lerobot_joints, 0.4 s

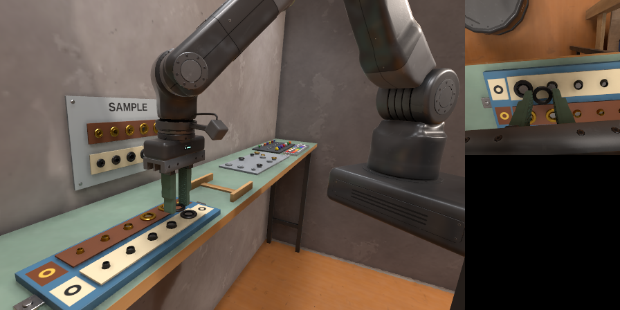R joints -83 53 82 0 45 51, 191 521 57, 0 -1 -100, -53 85 -1, 29. Torso joints 494. Base. Camera -217 654 244, 83 -51 -22, -51 -86 5
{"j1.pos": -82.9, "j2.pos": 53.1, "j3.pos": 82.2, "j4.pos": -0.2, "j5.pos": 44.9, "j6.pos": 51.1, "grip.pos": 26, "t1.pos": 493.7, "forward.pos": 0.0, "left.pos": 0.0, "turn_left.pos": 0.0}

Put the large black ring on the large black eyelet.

{"j1.pos": -84.0, "j2.pos": 55.6, "j3.pos": 80.0, "j4.pos": 0.2, "j5.pos": 44.3, "j6.pos": 52.3, "grip.pos": 0, "t1.pos": 493.8, "forward.pos": 0.0, "left.pos": 0.1, "turn_left.pos": 0.0}
